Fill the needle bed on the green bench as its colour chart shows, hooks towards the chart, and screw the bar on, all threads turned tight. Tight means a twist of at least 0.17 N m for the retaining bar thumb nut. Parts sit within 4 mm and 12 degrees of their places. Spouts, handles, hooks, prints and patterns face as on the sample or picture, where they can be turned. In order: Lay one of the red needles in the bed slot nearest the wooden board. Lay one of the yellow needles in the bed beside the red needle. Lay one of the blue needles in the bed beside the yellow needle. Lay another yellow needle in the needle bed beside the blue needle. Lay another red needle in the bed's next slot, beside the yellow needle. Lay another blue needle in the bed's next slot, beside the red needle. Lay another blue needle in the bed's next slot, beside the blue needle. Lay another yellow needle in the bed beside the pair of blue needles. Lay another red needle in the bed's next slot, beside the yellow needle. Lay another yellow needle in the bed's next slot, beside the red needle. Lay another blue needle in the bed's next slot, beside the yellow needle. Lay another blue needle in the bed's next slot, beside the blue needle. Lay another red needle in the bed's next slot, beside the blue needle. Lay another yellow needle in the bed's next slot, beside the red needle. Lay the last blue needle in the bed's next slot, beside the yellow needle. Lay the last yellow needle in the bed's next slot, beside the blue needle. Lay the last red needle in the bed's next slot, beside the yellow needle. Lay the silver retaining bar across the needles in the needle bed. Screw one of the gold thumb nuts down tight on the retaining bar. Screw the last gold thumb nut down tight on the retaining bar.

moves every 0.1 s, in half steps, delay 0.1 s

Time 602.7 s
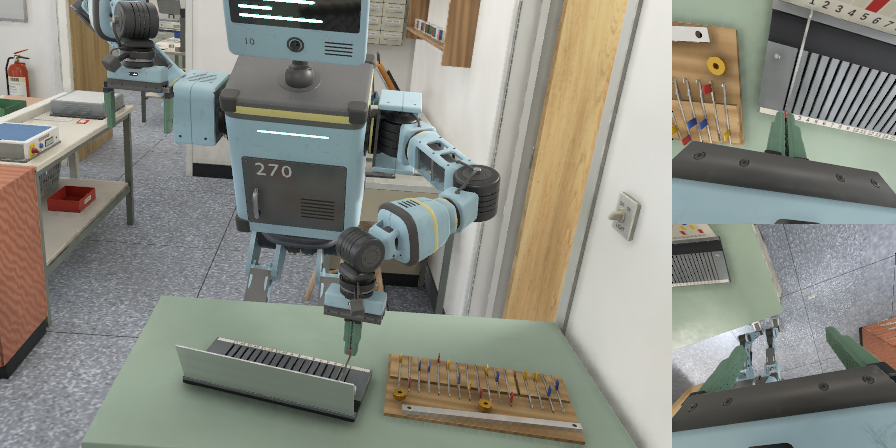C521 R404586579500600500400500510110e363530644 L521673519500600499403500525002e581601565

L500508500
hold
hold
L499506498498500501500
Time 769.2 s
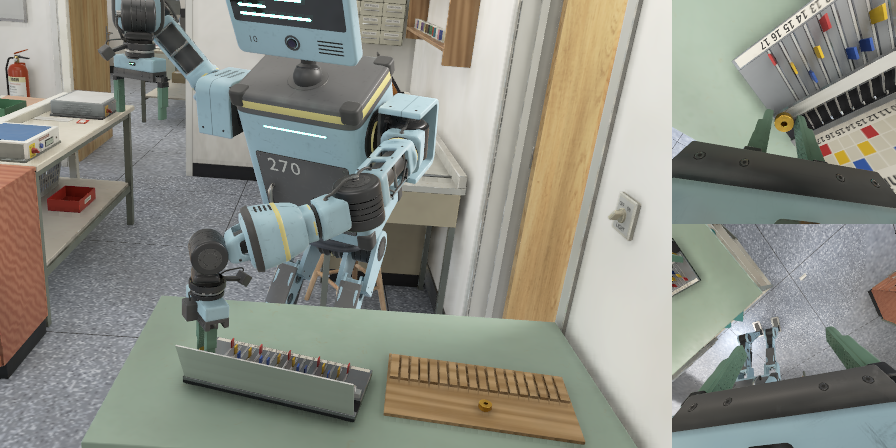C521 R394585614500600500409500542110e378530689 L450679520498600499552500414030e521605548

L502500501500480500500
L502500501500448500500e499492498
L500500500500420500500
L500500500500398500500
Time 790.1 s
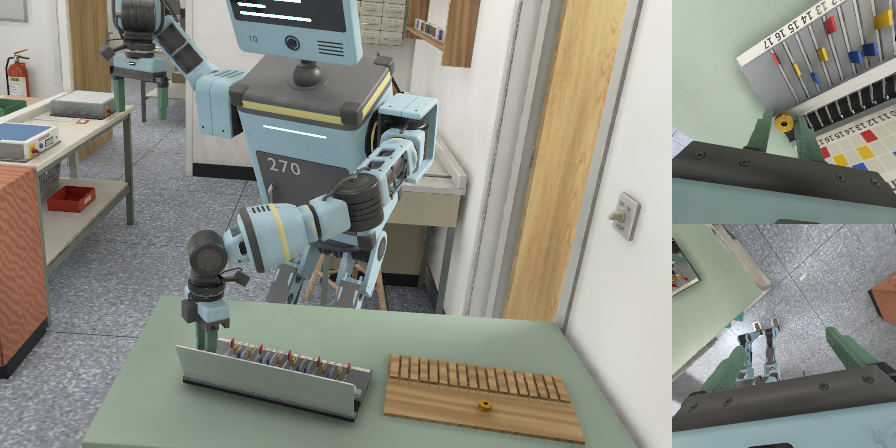C521 R394585614500600500409500542110e378530689 L450680520499600498560499420031e520605549

L500500500499390502500
L500498500499384502500
L500500500499384502500
L500502500499384502500
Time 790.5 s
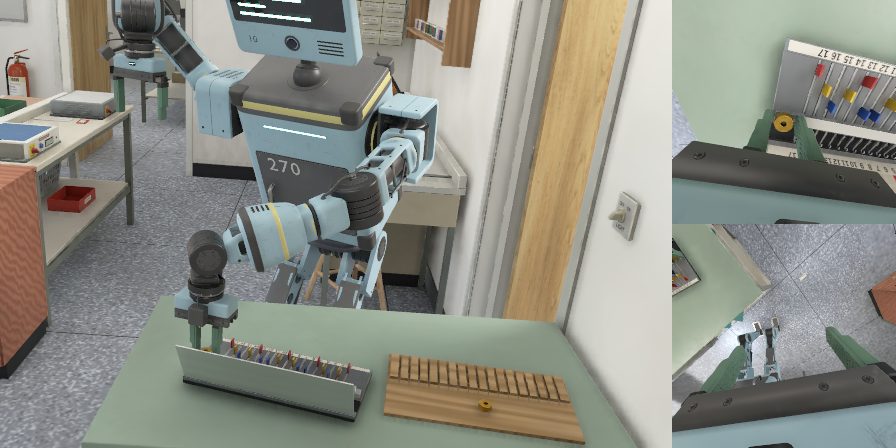C521 R394585614500600500409500542110e378530689 L450680520499600498599500484031e520605549

L500500500499382502500
L500500500499382502500
L500500500499382502500
L502500501499382502500
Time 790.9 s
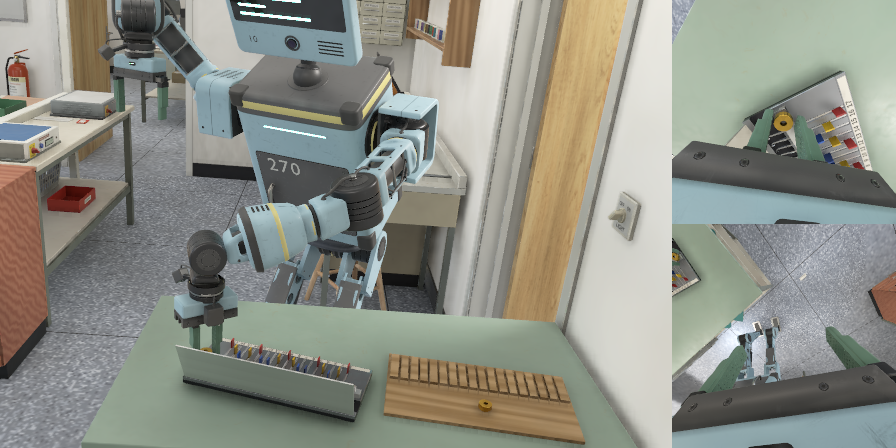C521 R394585614500600500409500542110e378530689 L450680520499600498576502565031e520605549

L500500500499382502500
L500500500499384502500
L500500500501384502500
L500500500501382502500
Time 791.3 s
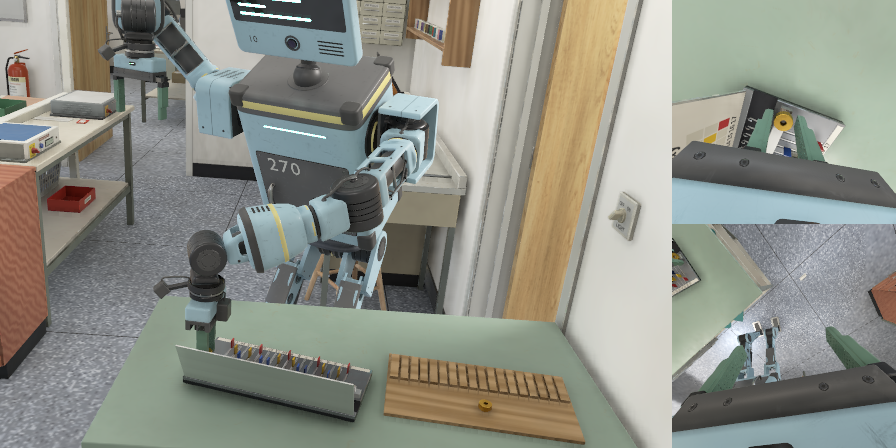C521 R394585614500600500409500542110e378530689 L450680520499600498501502600031e520606549

L500500500499382502500e501494498
L500498500499384502500
L500498500499382502500
L500500500500382500500
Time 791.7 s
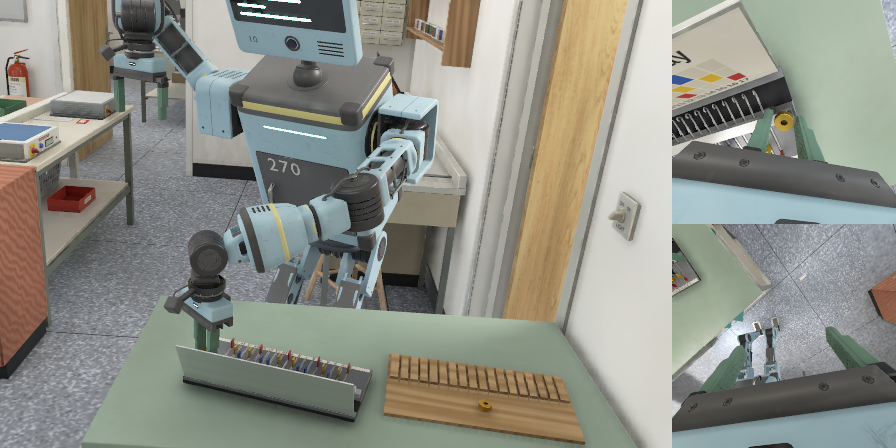C521 R394586614500600500409500542110e378531689 L450680520499600498424500565031e520605548

L500502500500382500500
L500500500499384502500
L500500500501384502500
L500500500501382502500
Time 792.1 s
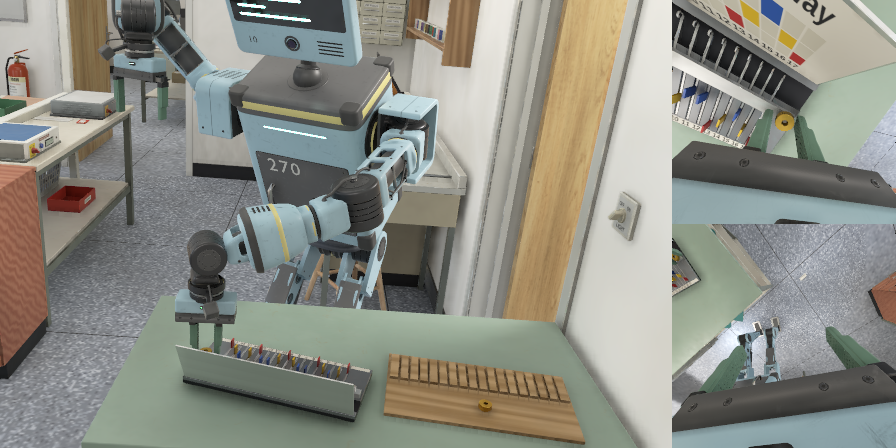C521 R394585614500600500409500542110e378530689 L450680520499600498401499484031e520606548

L500500500499382502500
L500500500500382500500
L500500500502386501500
L500500500501402502500
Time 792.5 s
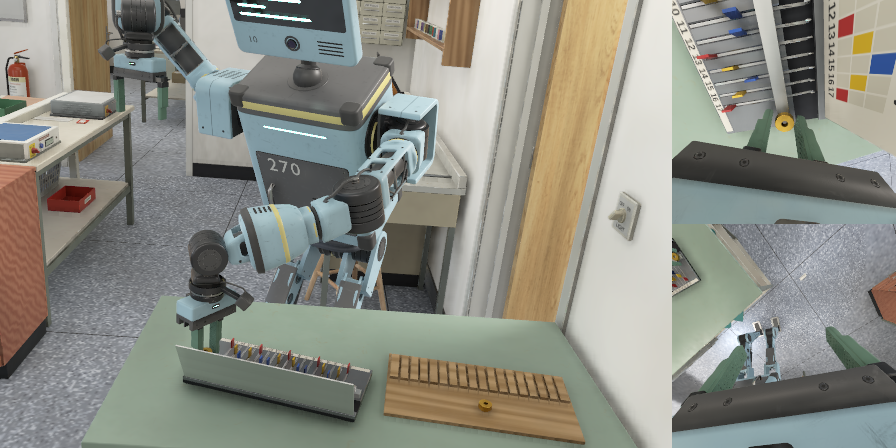C521 R394585614500600500409500542110e378530689 L450680520499600498448498414031e520606548

L500498500499424502469
L500500500500458500500
hold
L499500502500498500500
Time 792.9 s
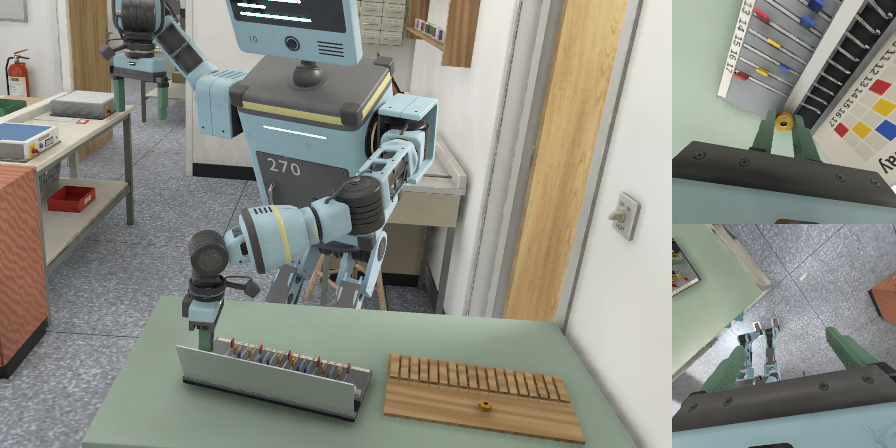C521 R394585614500600500409500542110e378530689 L450680519498600499501499400023e521607548

L499500502500506500500
L499500502501534498500
L499500502501566498500
L499500502501594498500
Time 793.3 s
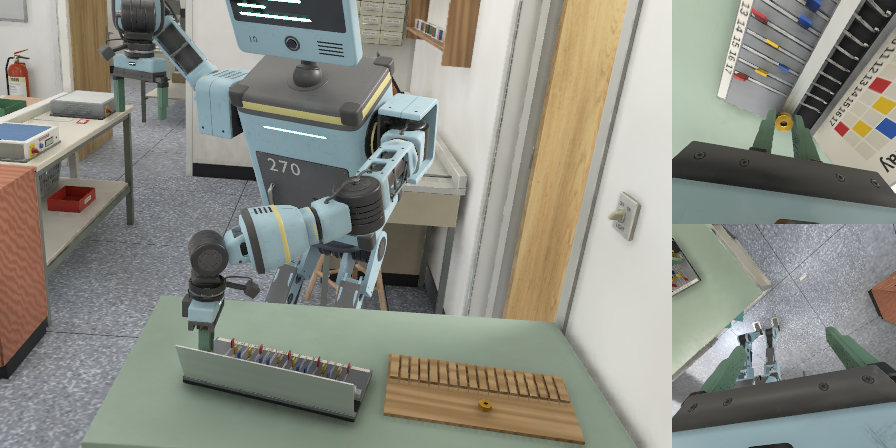C521 R394585614500600500409500542110e378530689 L450680519498600499492498400023e521607548

L499500502501610498500e498492501
L499500502499616498500
L501500502499618498500
L501500502499618498500
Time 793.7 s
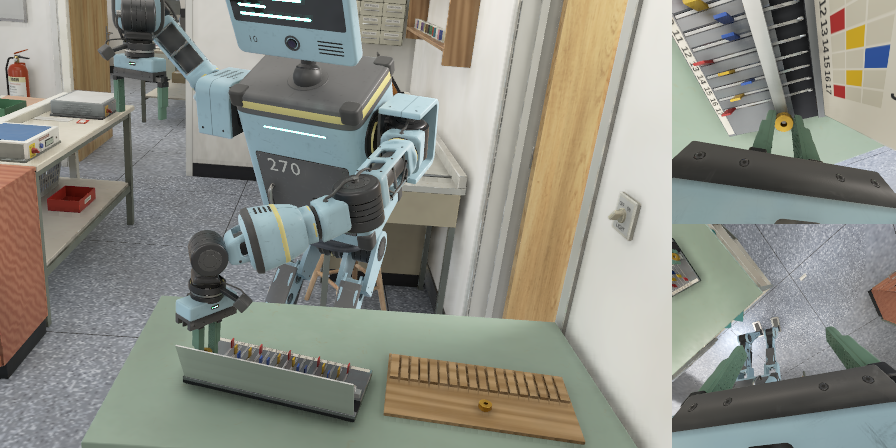C521 R394585614500600500409500542110e378530689 L450680519498600499426498432023e520606548

L501500502501618498500
L501500502501618498500
L501500502499618496500
L503500503499618496500
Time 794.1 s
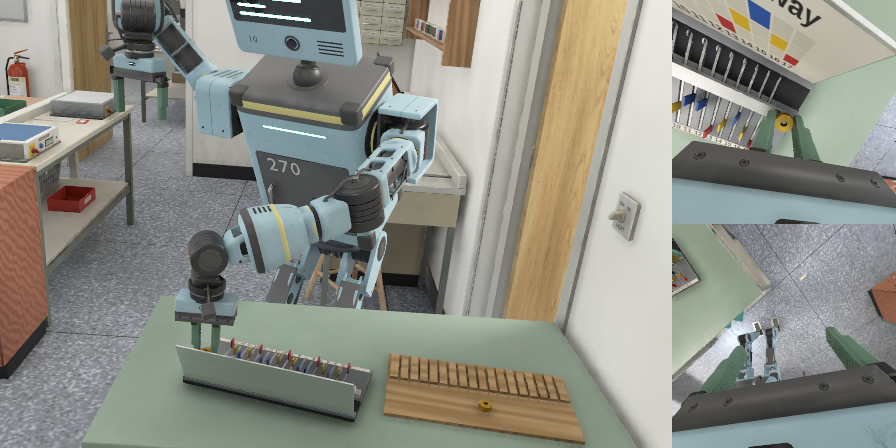C521 R394586614500600500409500542110e378530689 L450680519498600499401498512023e520606548

L503500503499620496500
L503500503499620496500
L503500503499618496500
L503500503499618496500
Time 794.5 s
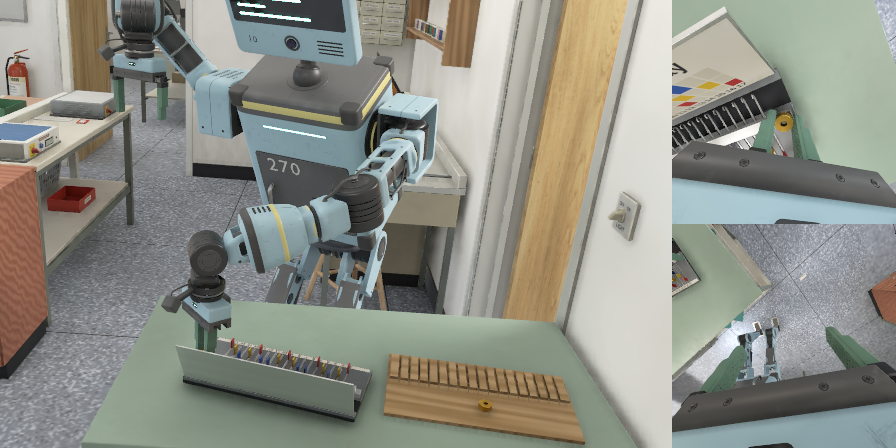C521 R394586614500600500409500542110e378530689 L450680519498600499446500584023e520606549

L504500501499618496500
L504500501499618498500
L504500501499618498500
L504500501499618498500
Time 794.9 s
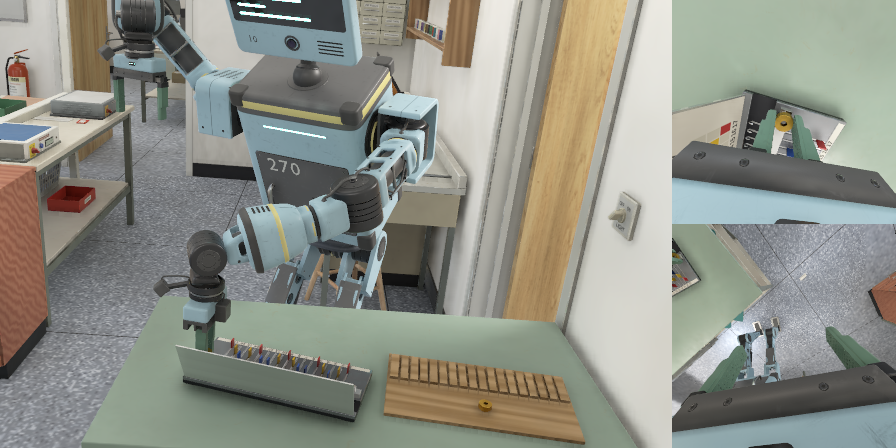C521 R394586614500600500409500542110e378530689 L449680520498600499528501596023e520606549

L504500501499618498500
L502500499499618498500
L502500499499620498500
L502500501499622498500
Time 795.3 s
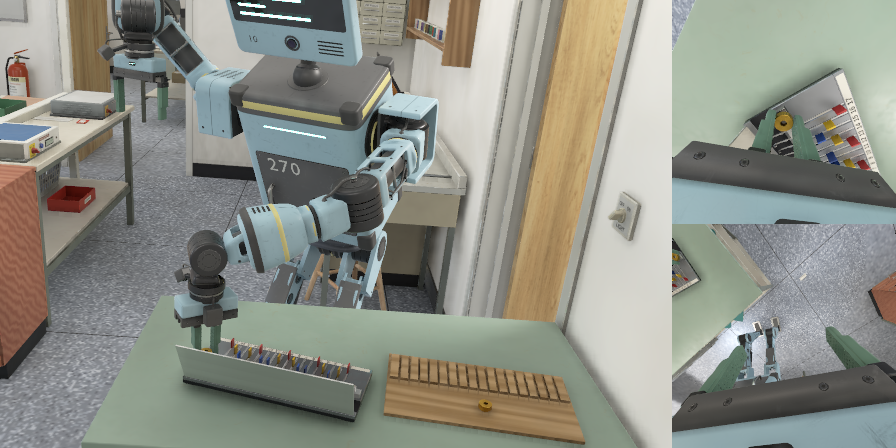C521 R394585614500600500409500542110e378530689 L450680519499600499591502542024e520605549

L501500502499620498500
L502500501501620498500
L501500498501618498500
L500500500501600496500
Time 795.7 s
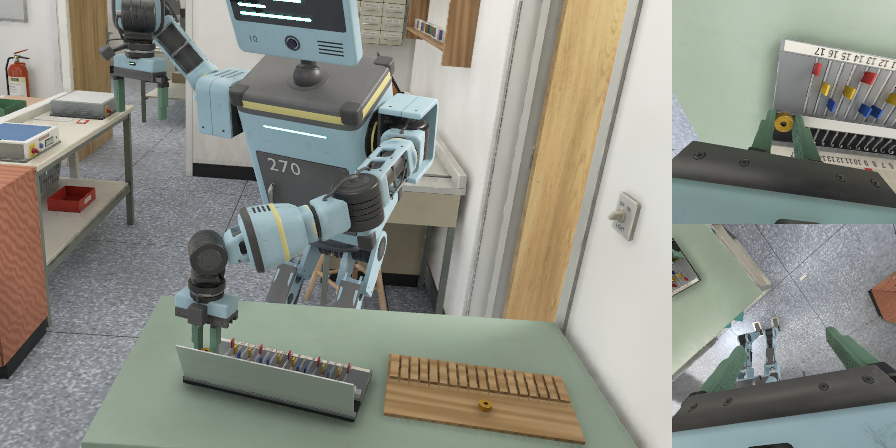C521 R394585614500600500409500542110e378530689 L450680520498600498591501458024e520605548

L502500501499578496500
L500500500499546498500
hold
hold
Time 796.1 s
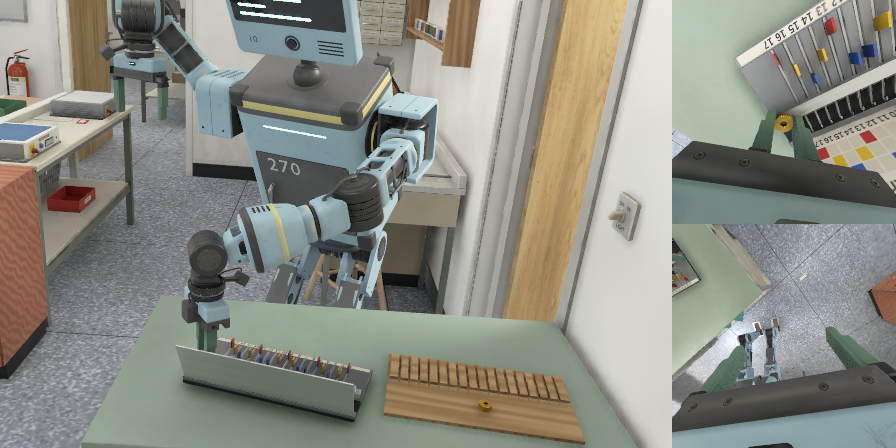C521 R394585614500600500409500542110e378530689 L450680520499600498555499416023e520605549

hold
L500500500500504500510
L500500500500504500507
hold
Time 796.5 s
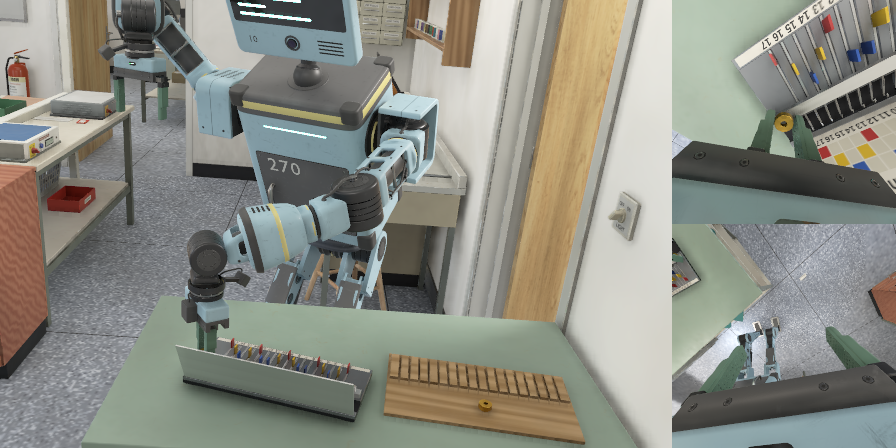C521 R394585614500600500409500542110e378530689 L450680520499600498553499415030e520605549

hold
L500492500
L500478500
L501462498e507470491
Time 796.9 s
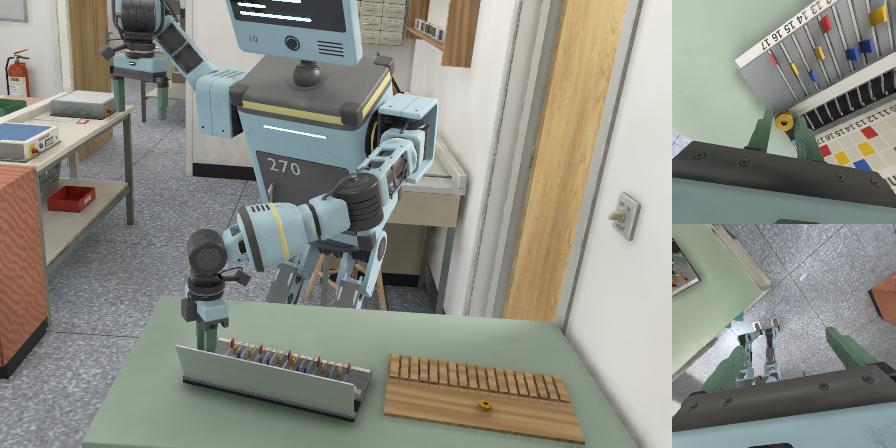C521 R394585614500600500409500542110e378530689 L450679520499600498552499415030e520605549

L502450499500498500500e509464490
L520444497500490500500
L543444494500480500500
L574458488500466500500
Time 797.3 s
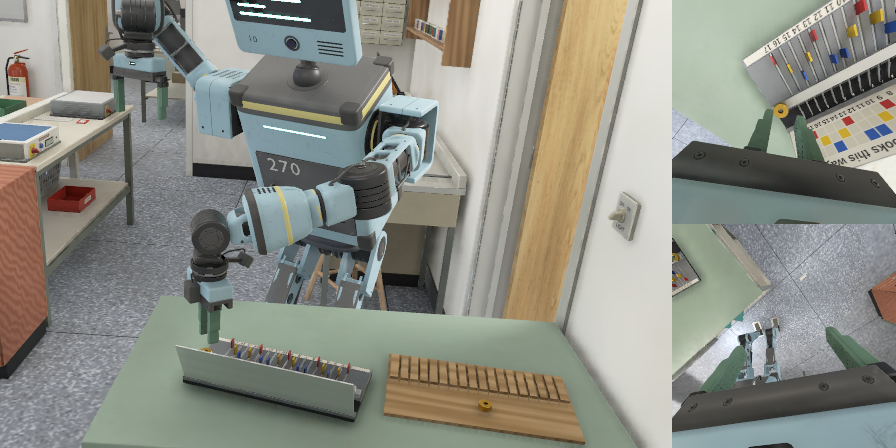C521 R394585614500600500409500542110e378530689 L453668519499600498557499418030e523598546

L602478484502452501500
L620494480502444501500
L626502480502442501500
L624502480502442499500
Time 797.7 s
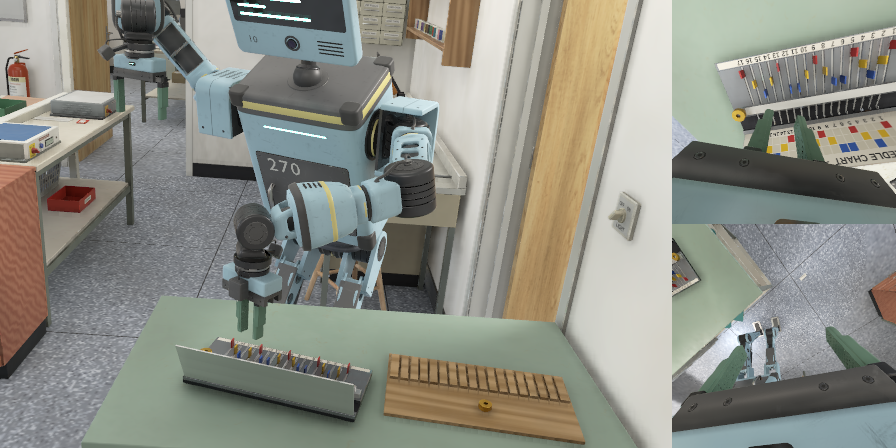C521 R394585614500600500409500542110e378530689 L475664516499600498582500443030e544594542

L624500480502442499500
L624498480500442500503
L624500480500442500500e600490520
L624500480500442500500e594490527
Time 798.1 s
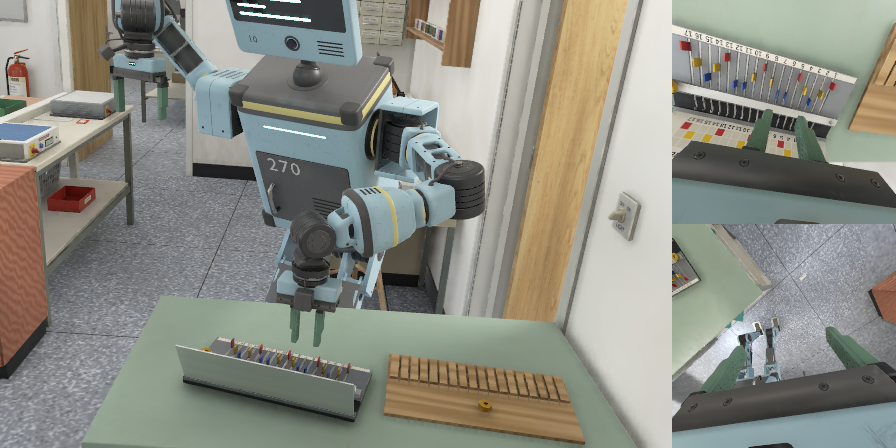C521 R394585614500600500409500542110e378530689 L502664511499600499598500483033e568593543

L623500479500442500500e589494532
L623500479500442500500
L624502481502442501500
L623498479500442500500
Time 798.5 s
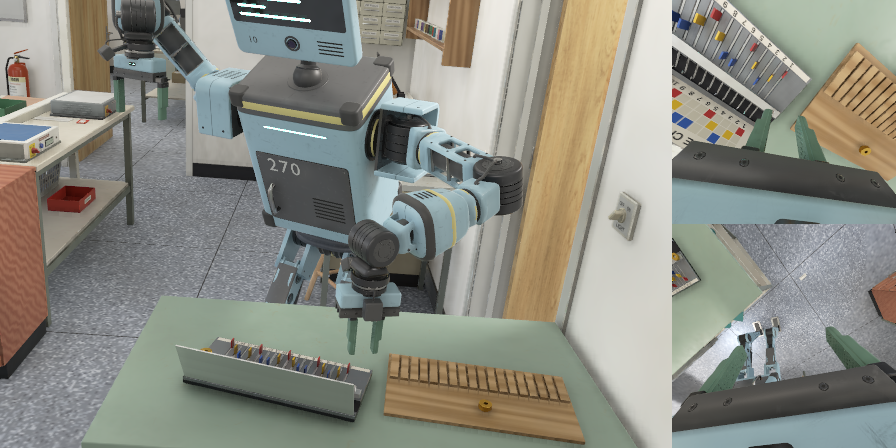C521 R394586614500600500409500542110e378531689 L529664507499600499597501526033e588592550

L623500479500442500500
L624500480500442500500
L624500480500444500500
L623500477498444499500
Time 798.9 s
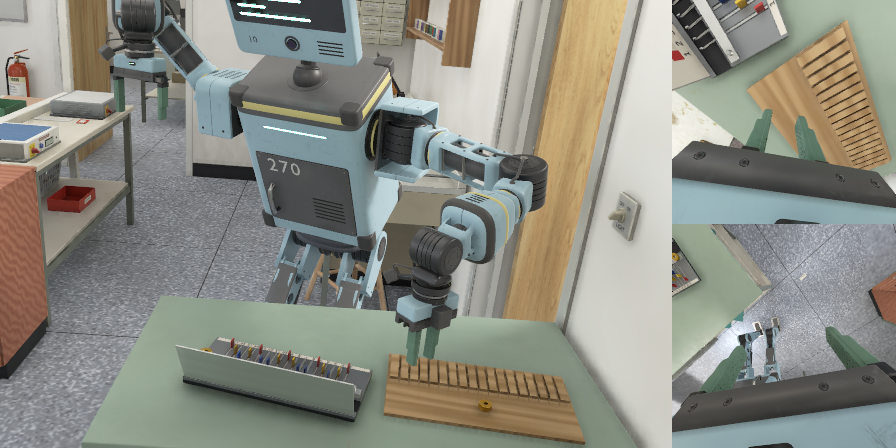C521 R394585614500600500409500542110e378531689 L555664502499600499577501564033e603592560

L623502479498442499500e536494533
L609514481500448500500
L583534486500462500500
L552550492501476498500
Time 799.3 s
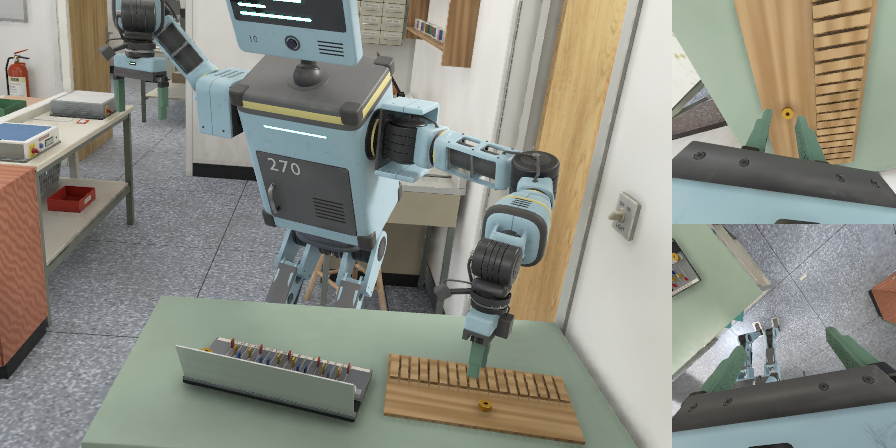C521 R394585614500600500409500542110e378530689 L580666498499600498546502589033e611592567

L524546495
L505532497498498499500
L500514500
hold
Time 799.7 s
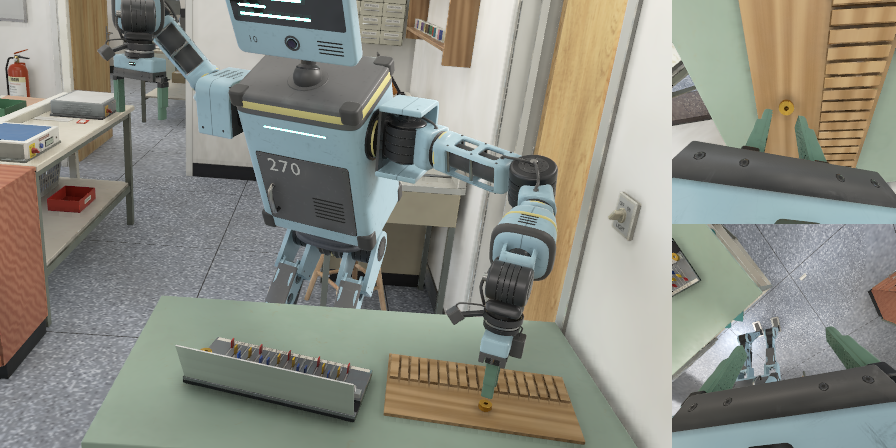C521 R394585614500600500409500542110e378530689 L585674497499600498539502592033e610594567

hold
hold
L499512502
L498524506
L498534506
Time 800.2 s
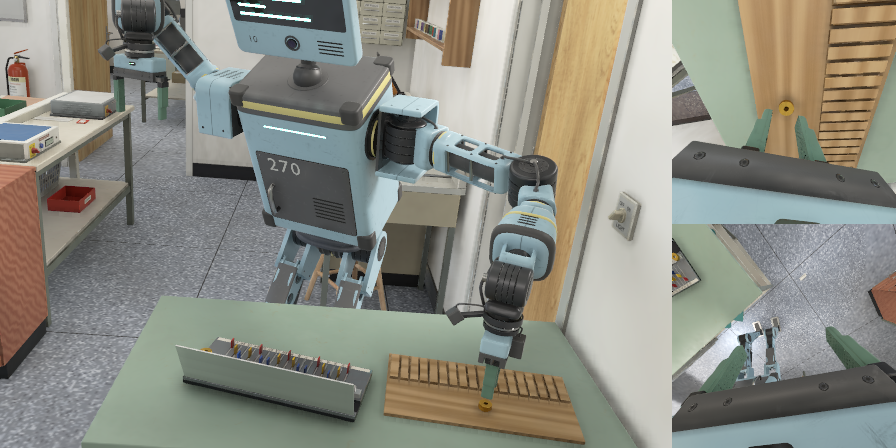C521 R394585614500600500409500542110e378530689 L585675497499600498539502592033e610594567

L497536503
L499534502
L499526502
L499514502
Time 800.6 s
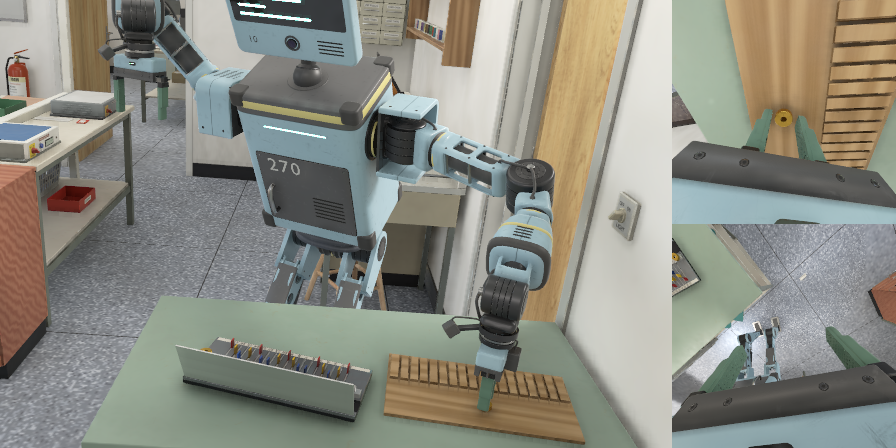C521 R394585614500600500409500542110e378530689 L584682498500600498539502592033e609596566

L500504500500500500467
hold
hold
hold
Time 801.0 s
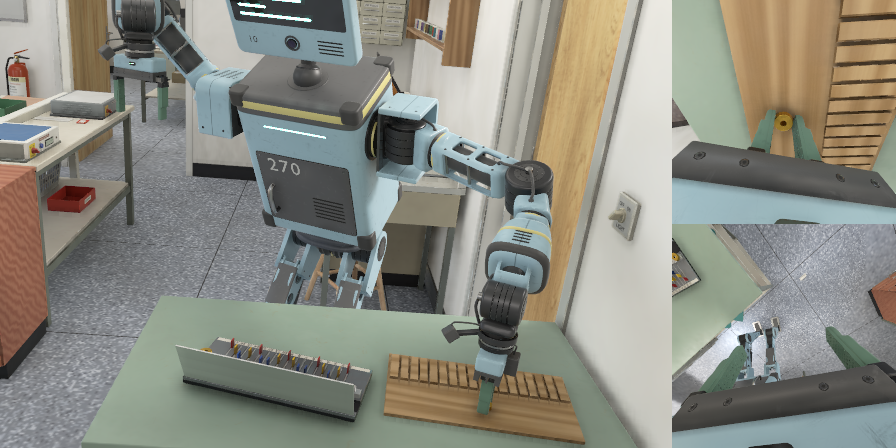C521 R394585614500600500409500542110e378530689 L584684498500600498539502592024e609597565

L498498499
L498484499
L498468499
L500456500500498500500
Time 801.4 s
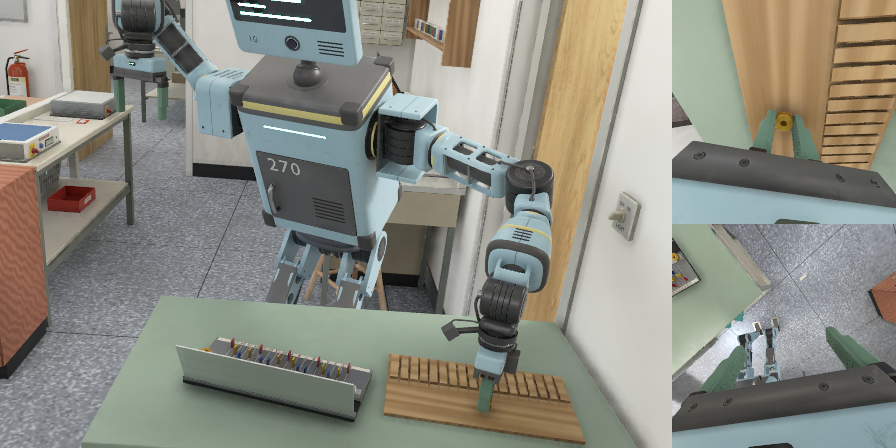C521 R394585614500600500409500542110e378530689 L584682498500600498539502592023e609597566

L496448501500494500500
L484442499500482500500
L466442501500468500500
L451456503500450500500
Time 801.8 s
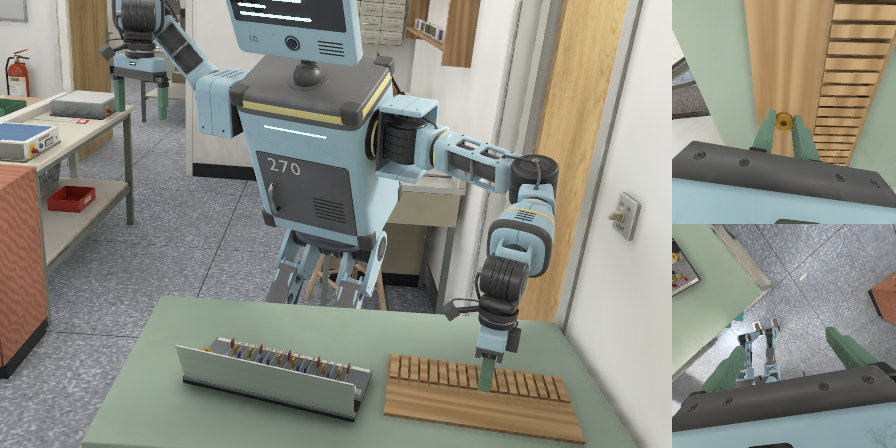C521 R394585614500600500409500542110e378530689 L580669498500600498527502596023e611593568

L439472503502436501500e484488483
L432488503502430501500e478490477
L433496502500428500500
L434500504500428500500
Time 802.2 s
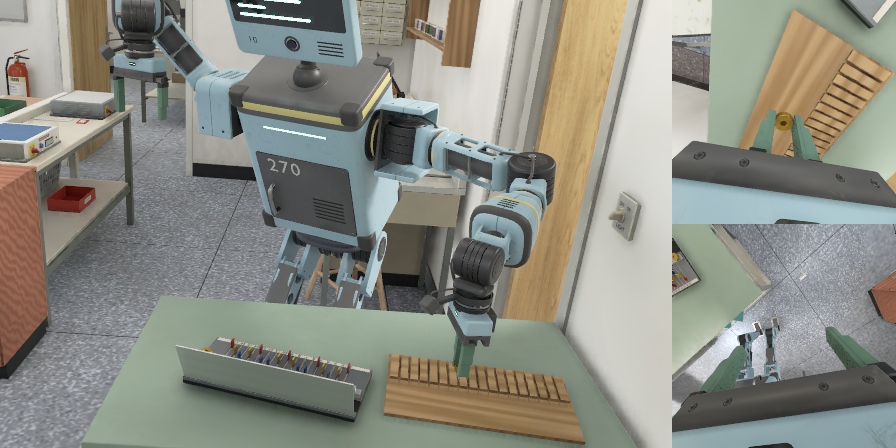C521 R394586614500600500409500542110e378531689 L569666499500600499484501599023e608592565

L432500503500430500500
L432500503500430500500
L432500503500428500500
L432500503499428502500
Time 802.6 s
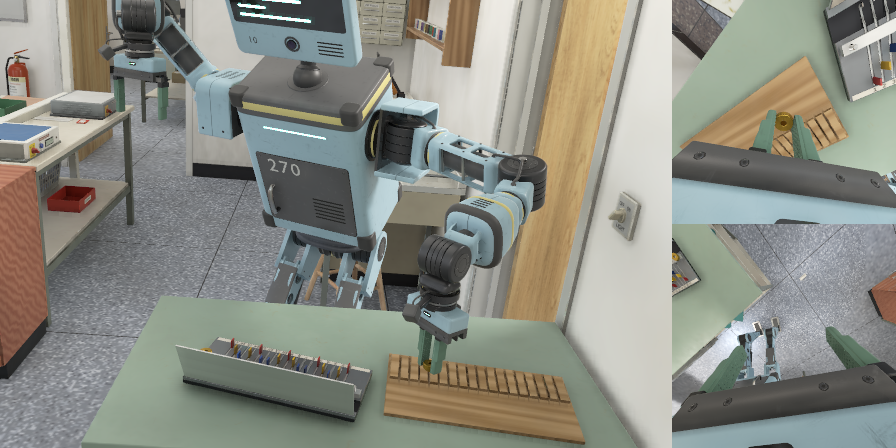C521 R394585614500600500409500542110e378531689 L554665500500600499437501578023e602592559

L433500502499428502500e463496475
L433500502500428500500
L433500502500428500500
L432502503500428500500
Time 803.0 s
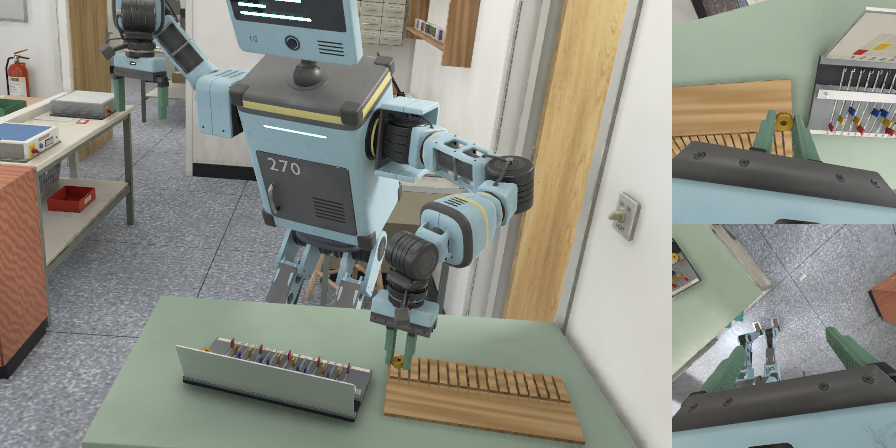C521 R394585614500600500409500542110e378530689 L538666500500600499404500528023e592592553

L432502503498430501500
L439518503498436501500
L449534502498444499500
L468540501500464500500
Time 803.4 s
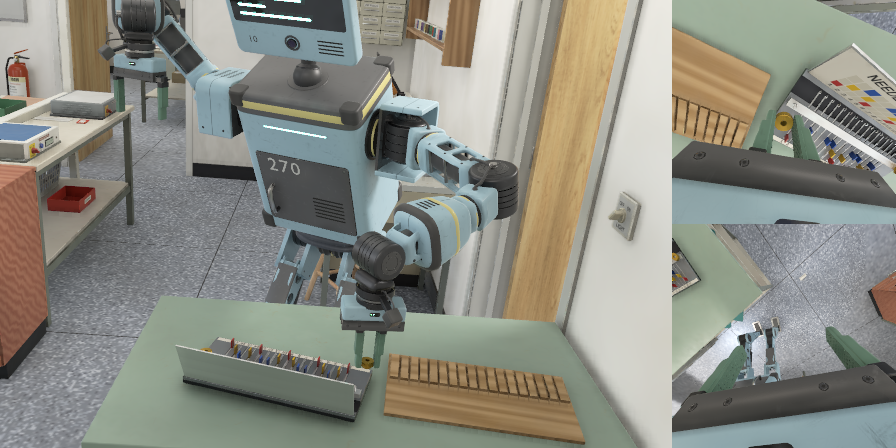C521 R394585614500600500409500542110e378530689 L526668501499600498401499486023e586594549

L485536500499484502500e483508493
L498522501
hold
hold
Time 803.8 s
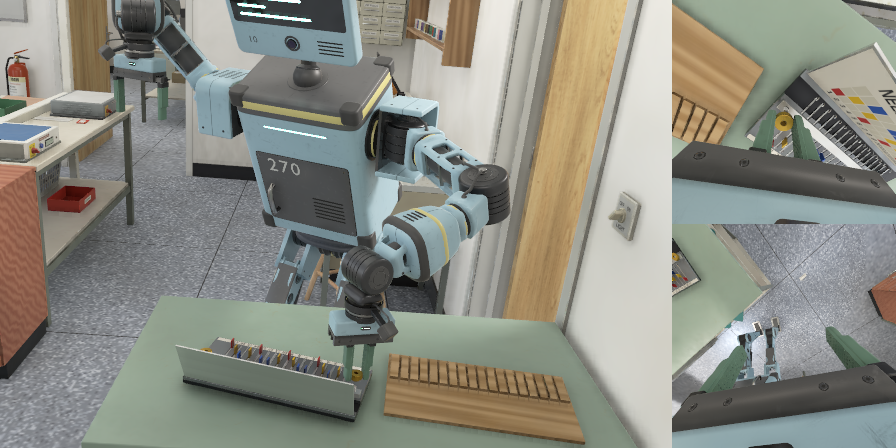C521 R394585614500600500409500542110e378530689 L523674501499600498403499475023e581596547

hold
L499502496
L498504491
L500504494
L501504498
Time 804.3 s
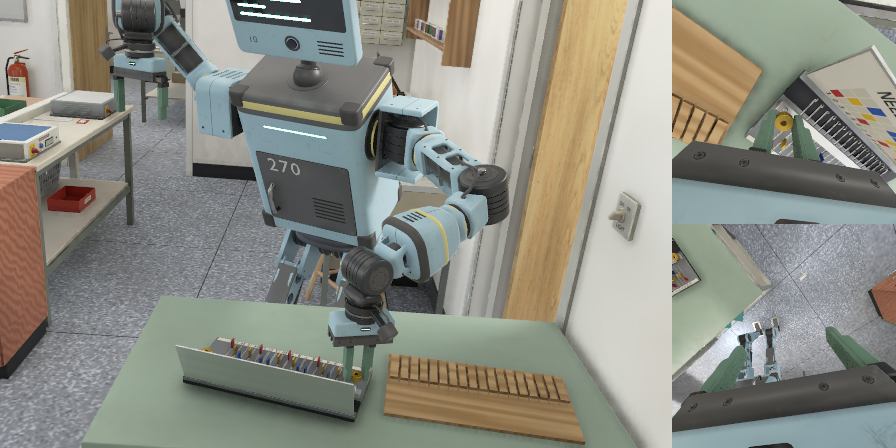C521 R394585614500600500409500542110e378530689 L523675500499600498403499475023e581596547

L500504500
L500504500
L500506500
L500508500
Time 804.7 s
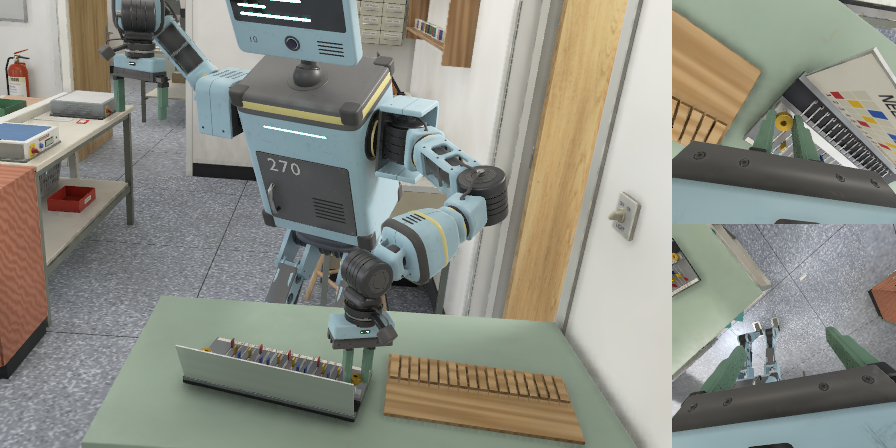C521 R394585614500600500409500542110e378530689 L523676500499600498403499475023e581597547

L500508500
L500508500
L500508500
L500508500
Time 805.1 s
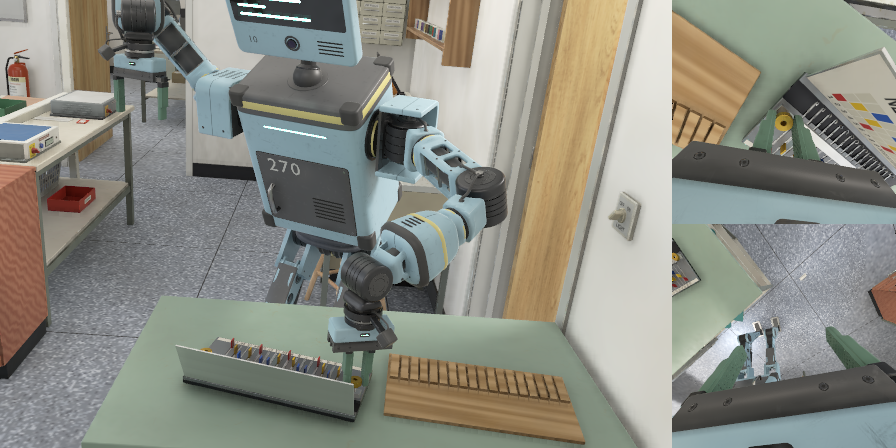C521 R394585614500600500409500542110e378530689 L523678500499600498403499475023e580598547

hold
hold
hold
L502502501501530498500
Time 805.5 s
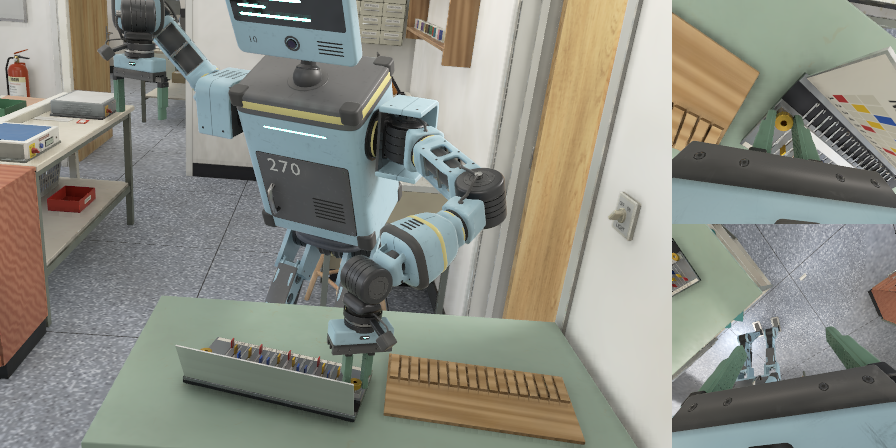C521 R394585614500600500409500542110e378530689 L523678500499600498403498475023e580598547

L500502500501564498500
L502502501501588498500
L502502501501602498500
L502502501501608498500
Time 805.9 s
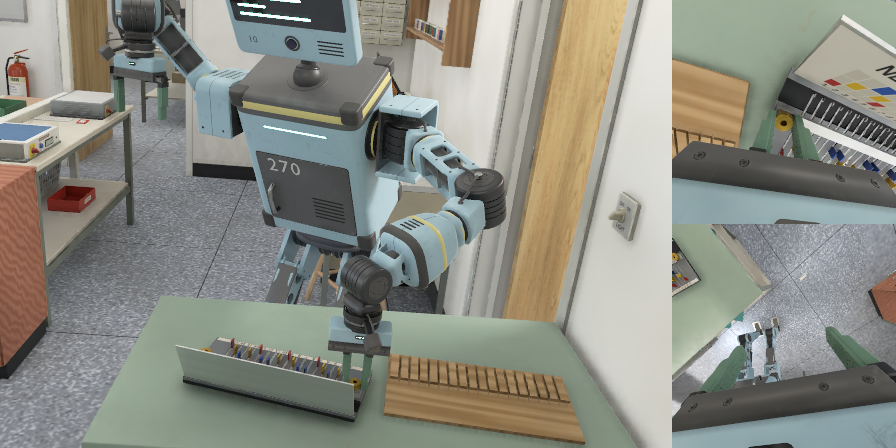C521 R394585614500600500409500542110e378530689 L522678500499600498401499514023e580598547

L502502501501608498500e498496499
L502502501499608498500
L502504501499608498500
L504504499499608496500
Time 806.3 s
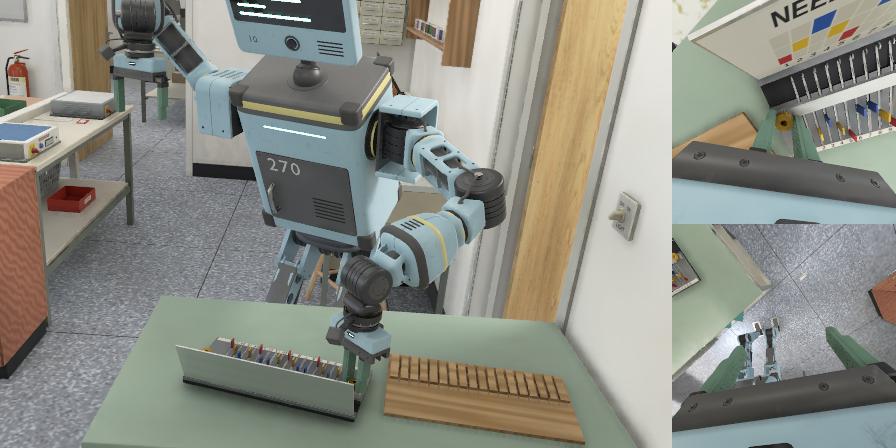C521 R394585614500600500409500542110e378530689 L522678500498600499441500581023e580598547

L504502499499608498500
L504502499499608498500e497494497
L502502499499608498500
L502502499499608498500
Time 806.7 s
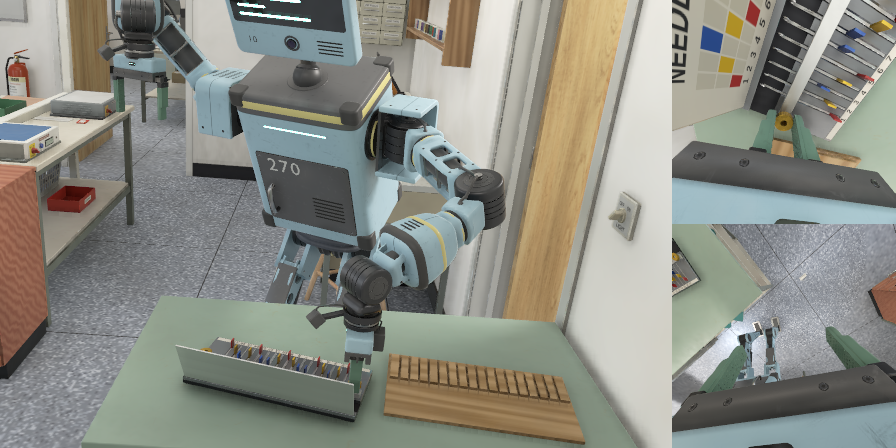C521 R394586614500600500409500542110e378530689 L522678500499600499517501599023e580598547

L503502497499608498500
L503502497499608498500
L503502497498608499500
L503502497498608499500e502494501
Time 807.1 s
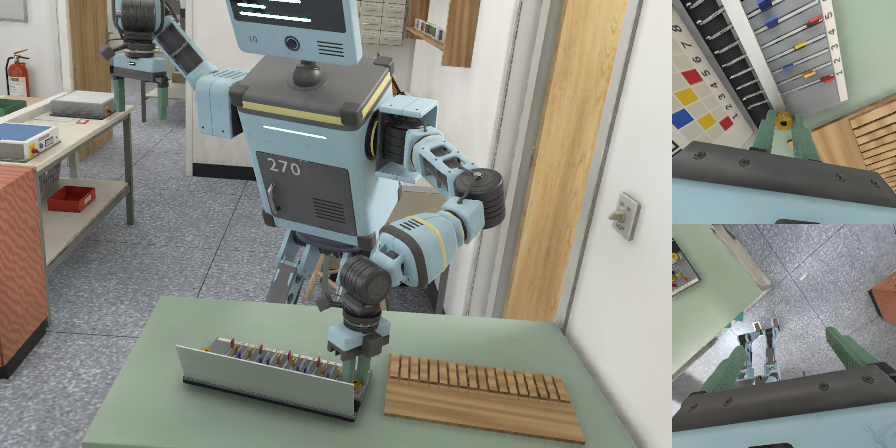C521 R394585614500600500409500542110e378530689 L522678500499600499582501557023e579598547

L503502497499608498500
L501502496498608499500
L501502496498606499500
L501502496499592498500
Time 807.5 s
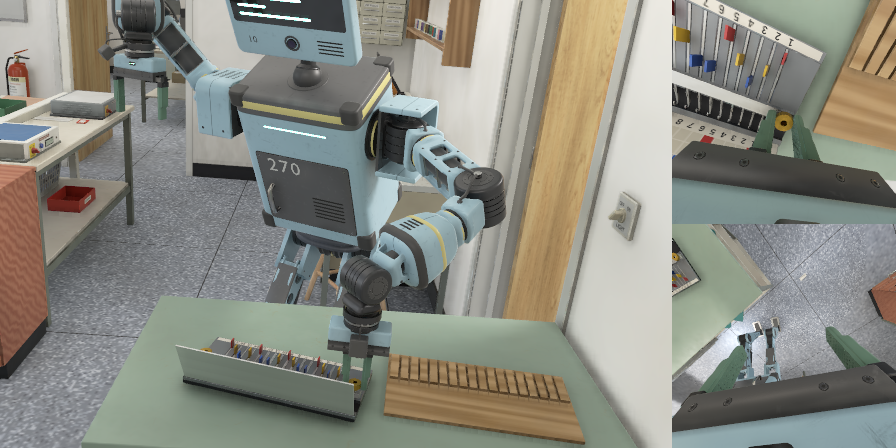C521 R394585614500600500409500542110e378530689 L523678500499600499598501480023e580598547

L501502496498570499500
L501502496498540499500
hold
hold
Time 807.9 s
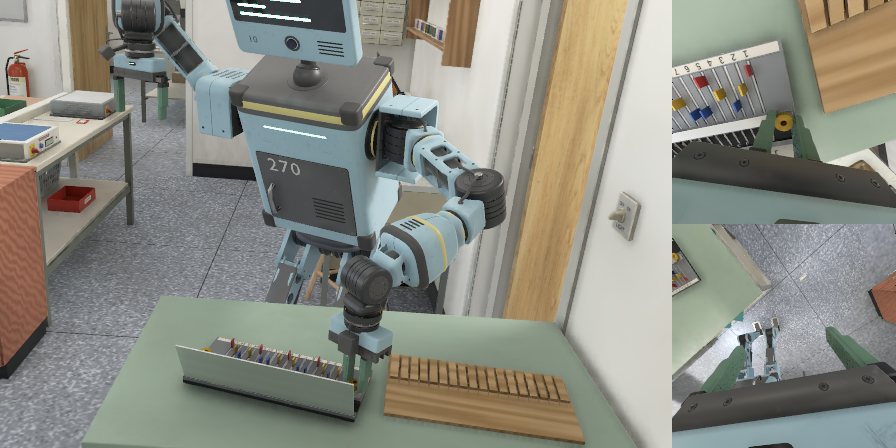C521 R394585614500600500409500542110e378530689 L523679500499600499575500434023e580598547

hold
L499504498500498500510
L499504498500498500508
L499502498
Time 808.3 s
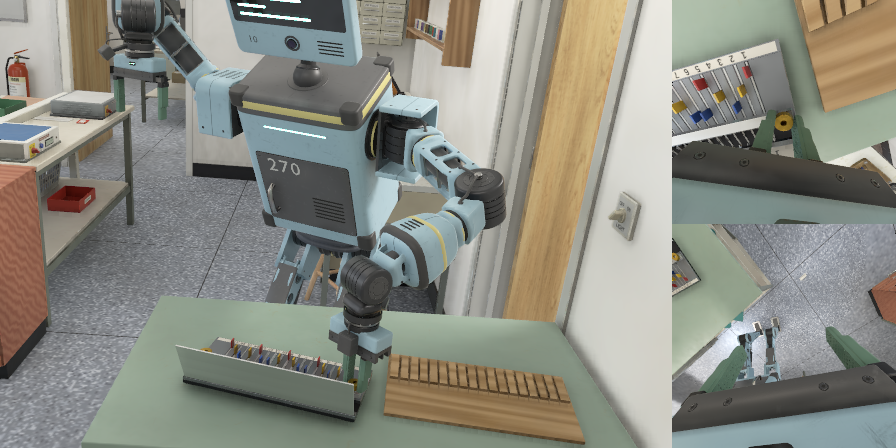C521 R394585614500600500409500542110e378530689 L523679500499600499575500433030e580598547

L501498498498500499500
L500498500498482499500e497492497
L499500502500450500500
L498500501499420502500
